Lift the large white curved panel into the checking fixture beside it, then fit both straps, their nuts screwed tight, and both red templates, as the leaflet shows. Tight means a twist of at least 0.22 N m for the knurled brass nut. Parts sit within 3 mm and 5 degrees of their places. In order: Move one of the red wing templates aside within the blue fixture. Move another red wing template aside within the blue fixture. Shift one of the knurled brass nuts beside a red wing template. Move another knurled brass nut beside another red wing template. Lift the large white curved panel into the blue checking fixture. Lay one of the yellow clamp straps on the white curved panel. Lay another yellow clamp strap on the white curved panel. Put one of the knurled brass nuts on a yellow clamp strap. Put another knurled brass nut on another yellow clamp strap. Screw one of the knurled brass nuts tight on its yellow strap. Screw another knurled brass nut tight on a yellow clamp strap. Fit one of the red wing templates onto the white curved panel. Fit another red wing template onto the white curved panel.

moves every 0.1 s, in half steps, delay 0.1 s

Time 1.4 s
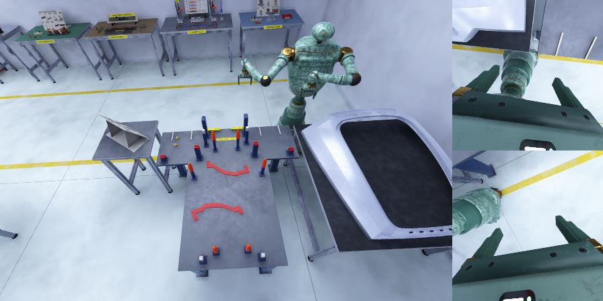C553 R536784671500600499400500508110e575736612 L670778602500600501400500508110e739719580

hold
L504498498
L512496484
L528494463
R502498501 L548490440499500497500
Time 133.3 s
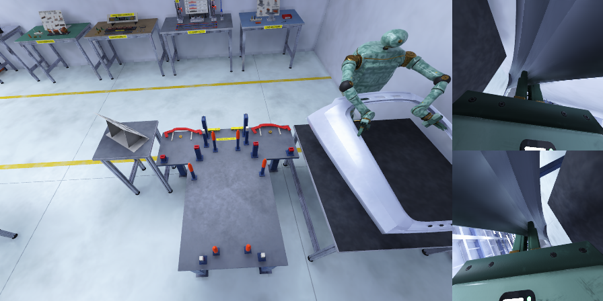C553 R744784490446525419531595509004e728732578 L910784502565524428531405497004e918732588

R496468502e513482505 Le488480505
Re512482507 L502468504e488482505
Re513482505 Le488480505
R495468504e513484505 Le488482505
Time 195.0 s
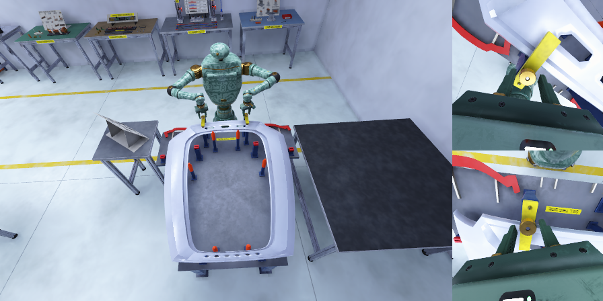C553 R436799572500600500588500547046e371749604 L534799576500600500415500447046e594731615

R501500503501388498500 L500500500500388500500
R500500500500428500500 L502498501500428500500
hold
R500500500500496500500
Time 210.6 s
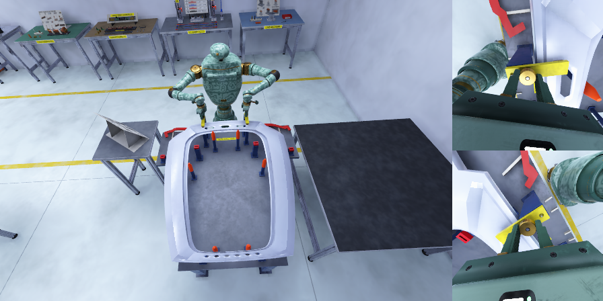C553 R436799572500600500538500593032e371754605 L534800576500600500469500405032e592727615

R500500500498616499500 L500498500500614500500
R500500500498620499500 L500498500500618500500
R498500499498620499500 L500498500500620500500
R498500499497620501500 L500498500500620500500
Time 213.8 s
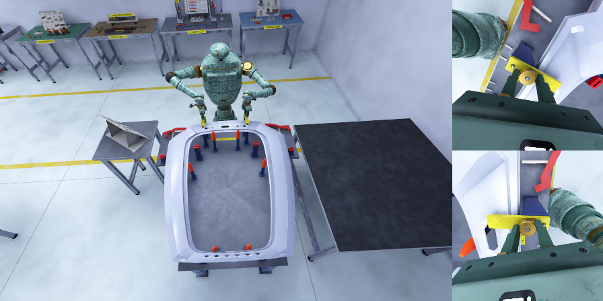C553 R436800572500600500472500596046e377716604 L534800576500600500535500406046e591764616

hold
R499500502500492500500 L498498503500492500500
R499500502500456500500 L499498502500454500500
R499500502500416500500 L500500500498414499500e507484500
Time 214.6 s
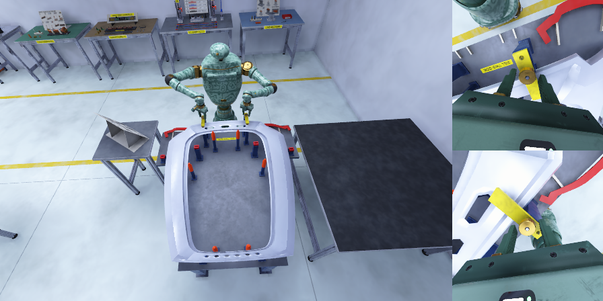C553 R436800572500600500411500545046e374721604 L534800576500600500592500461046e592759616

R499500502500390500500 L500498500500390500500
R499500502500392500500 L499498502498392499500
R501500503502390501500 L499498502498390499500
R502498501502392501500 L500498500499390502500
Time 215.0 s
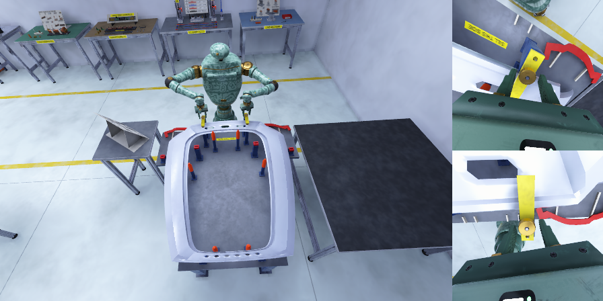C553 R436800572500600500406500467046e372727604 L534800576500600500592500539046e594752616

R500498500500392500500 L500498500499390502500e504482500
R500500500500390500500 L500498500500390500500
R499500502502390501500 L499500502500392500500
R499500502502390501500 L500498500500392500500
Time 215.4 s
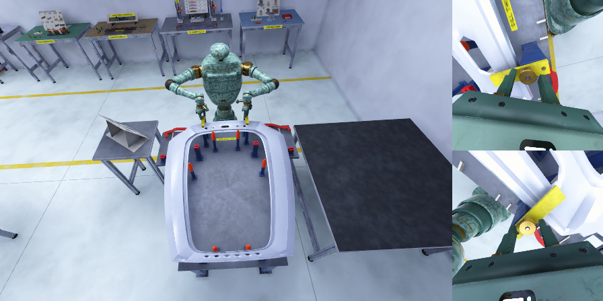C553 R436800572500600500458500409046e371733604 L534800576500600500536500593046e595748615

R499500502500390500500 L501498503500390500500
R500500500500390500500 L499498502500390500500
R500500500500392500500 L499500502499392502500
R500500500500392500500 L500500500499392502500
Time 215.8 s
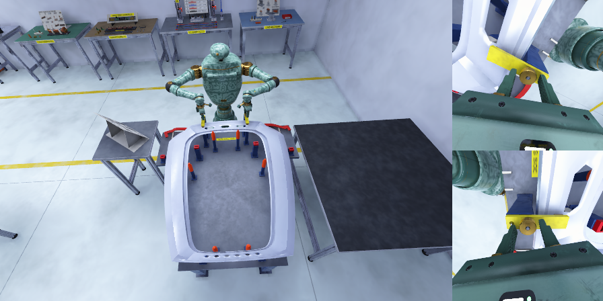C553 R436800572500600500536500407046e370738604 L534800576500600500458500591046e595742615

R499498502499390502500 L502500501500390500500
R501498503501390503500 L499498502500390500500
R501500503502390501500 L499498502500390500500
R500500500502398501500 L500498500500398500500
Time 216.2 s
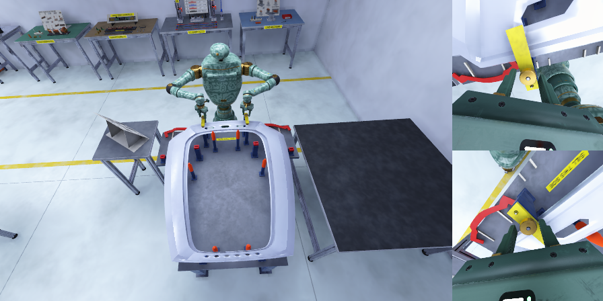C553 R436800572500600500592500460046e370743604 L534800576500600500406500533046e594738615

R500500500500436500500 L500498500500434500500
R500500500500476500500
hold
hold
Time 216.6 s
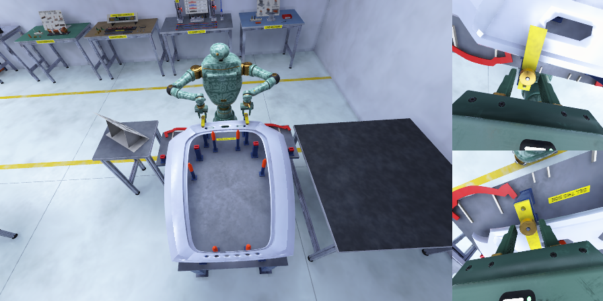C553 R436800572500600500600500498046e370746604 L534800576500600500400500494046e594734615

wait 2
R501498503500500500460 L501500503500500500460
R501498503500500500460 L501500503500500500460
R500498500500500500466 L500500500500500500461
hold
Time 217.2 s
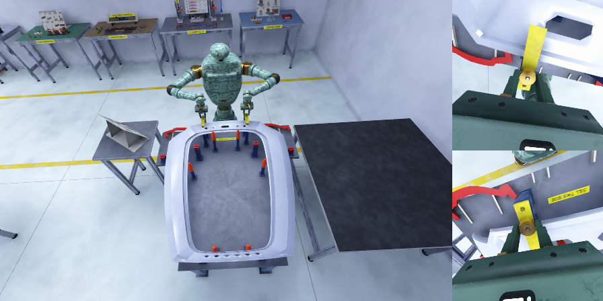C553 R436800572500600500600500498032e370746604 L534800576500600500400500495032e594734615

R497498501498524499500 L502498501500524500500
R497498501498566499500 L502500501500566500500
R497498501498596499500 L502500501500596500500
R497498501500608500500 L502500501500608500500
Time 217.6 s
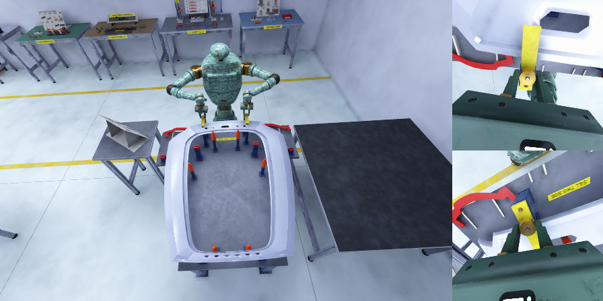C553 R436800572501600500597499478032e370745604 L534800576500600500401500515032e594736615

R497498501500610500500 L502500501500610500500
R497498501497612501500 L502500501500610500500
R497498501497610501500 L502500501500608500500
R497498501497610501500 L503500499500610500500
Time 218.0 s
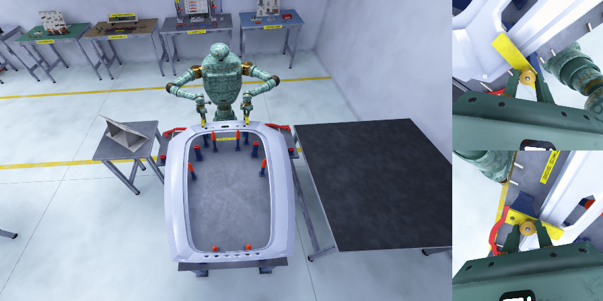C553 R436800572501600500553500416032e370740604 L533800576500600500441500580032e595740615

R497498501498610499500 L503498499501610498500
R497498501498610499500 L503498499501610498500
R497498501497608501500 L503498499500608500500e499530502
R497498501499610502500 L503498499500610500500
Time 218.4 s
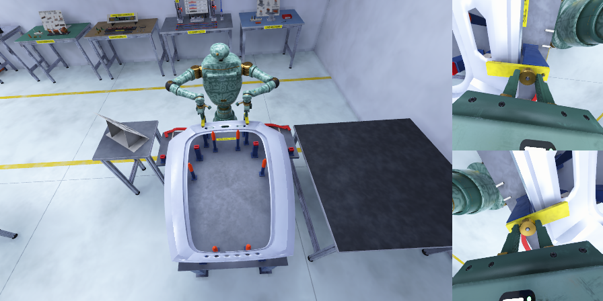C553 R436800572501600500478500402032e371735604 L533800576500600500515500599032e595745615

R497498501499610502500 L503498499500610500500
R496498502499610502500 L503498499500610500500
R496498502497610501500e509466501 L503498499498610499500
R499498502497610501500 L503498499498608499500
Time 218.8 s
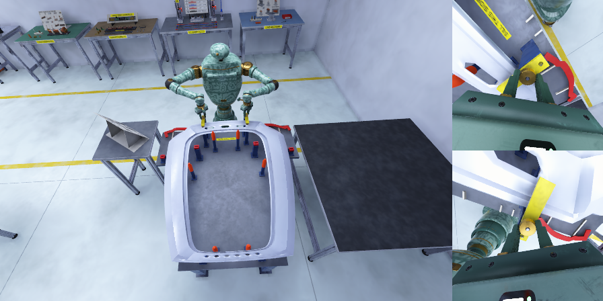C553 R436800572501600500415501447032e372730604 L533800576499600501581500559032e594751616

R499496502500610500500 L503498499498608499500
R499496502500612500500 L503498499500610500500
R499496502498612499500 L502498501501614498500e491532499
R499498502499610502500 L501500498500612500500
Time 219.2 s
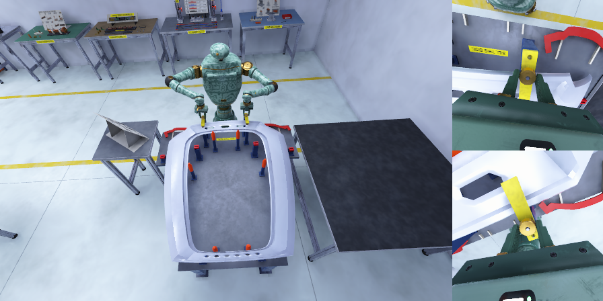C553 R436800572501600500403501523033e373724604 L533800576500600501599500485034e593755616

R499498502500586500500 L502500501500588500500
R498498499498546499500 L503500499500544500500
R499498502 L503500499498514499500
hold
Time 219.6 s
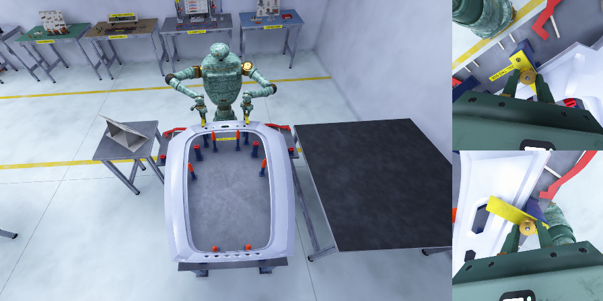C553 R436800572501600500431501573034e375720604 L534800576500600501574501433033e592760616

hold
R499498502502500501516 L503500499500502500516
hold
hold
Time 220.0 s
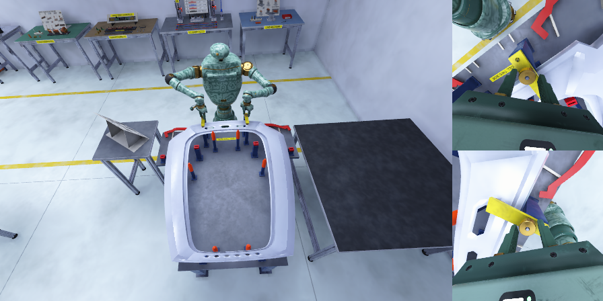C553 R436800572500600500432500574050e375720604 L534800576500600500573501432050e592761616

hold
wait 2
R502464501 L499462502498500499500
R499432502500494500500 L503428506498496499500
R490434501503476499500 L521436524499476502500
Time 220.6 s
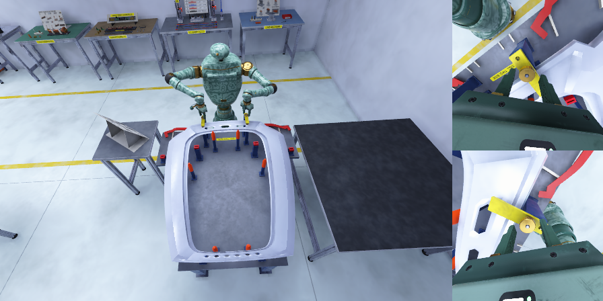C553 R436795572500600500432500573049e375719605 L534795576500600500573500432049e592759616

R479462504508456498500 L542470543501452503500
R471486502511440497500 L562498556502434504500
R465502501514430496500 L571512561502424504503
R461506500514424496500 L571530561501420505500
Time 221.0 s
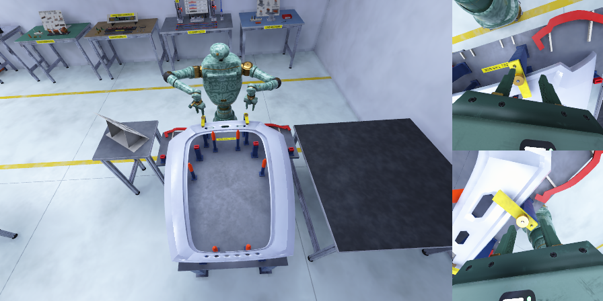C553 R431788572501600505411498546049e371717608 L544790585498600500593502463049e601750623

R460506502514424496500 L567544557498422508510
R459508504514424496500 L565562547489424507500
R460508502514424496500 L562574536478428506510
R458506501514422496500 L558586527471430506500
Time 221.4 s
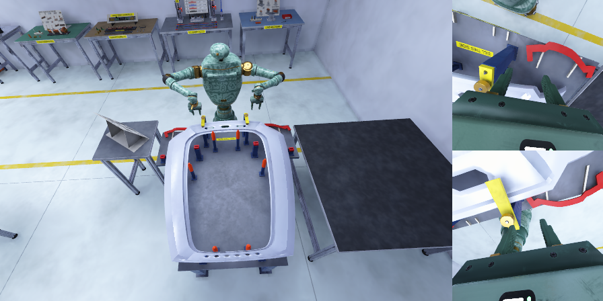C553 R423790572499599515400500492049e367723609 L558800595495600492598507518070e613750645

R459506499514424496500 L558592524469432505509
R457506498512424495500 L558594524469432505500
R458508501512424495500 L558588527469432505509
R457510503513424498500 L557580537468432507500
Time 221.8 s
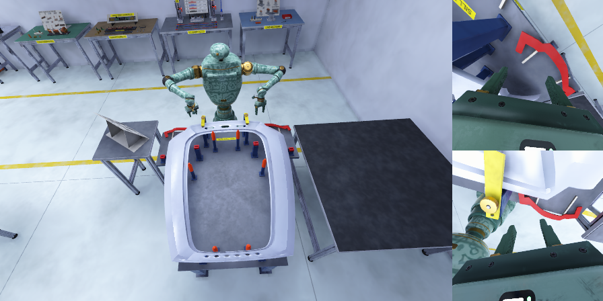C553 R414791572492597521420507440049e366728610 L570820600500595470577519561089e618746665

R457516507513424498500 L556568551467434509500
R458522513513424498500 L554556563469438517500
R458532522511424497506 L549544575470442524500
R456542525501426503500 L549534588470444529500
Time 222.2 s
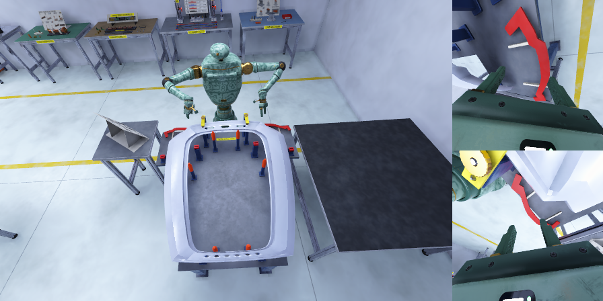C553 R405795574482596522464515408049e363733611 L582834611509587452539541583088e618741674

R455550530490428510507 L549524595471444530500
R456560537483430513500 L549518600470444531500
R456568544481430512507 L545514595471448530500
R458574550482430511500 L525508561482468520500
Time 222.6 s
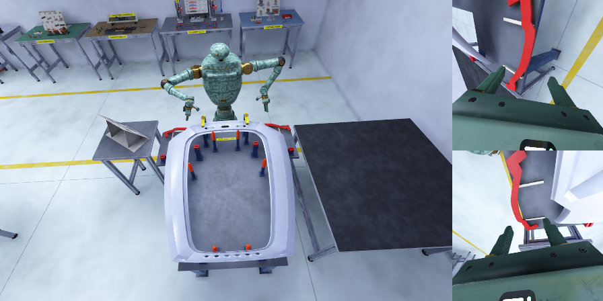C553 R396807581469595502515507401069e355742620 L592839631513579440494561579088e617733682

R457578554482428511506
R457580554481428512500
R460578553480430511507
R465574554481428510500
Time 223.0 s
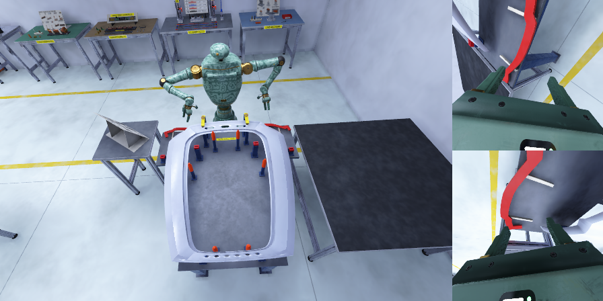C553 R387824591468591472562498422082e346749639 L594840636515576437483564574088e617733684

R467568553482428511506
R470556548481428512500
R474548545483428513500
R474538545490428522500
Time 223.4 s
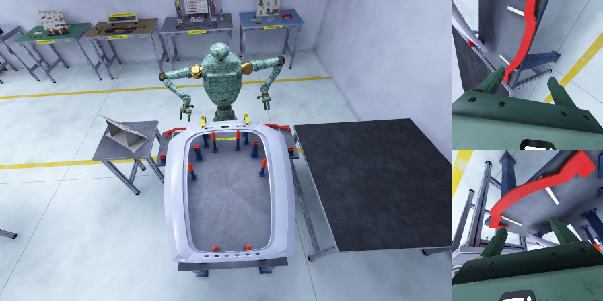C553 R381837602482583447593496463088e341747658 L594840636515576437483564574088e617733684

R475530543495432532500
R476520537498434540500
R479510532497436542500
R482500527498436540500
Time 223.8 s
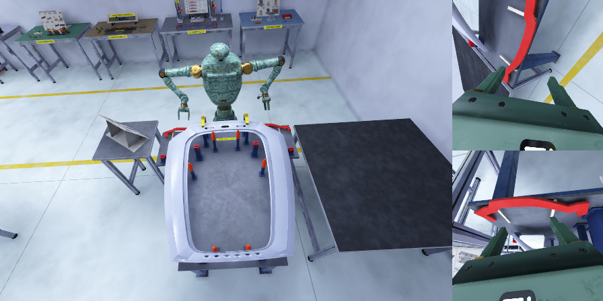C553 R376842610492578437597519512088e341742665 L594840636515576437483564574088e617733684

R482494527499436541500e501476531
R483492525498434543500
R484492523497434542500
R485494526498436540500
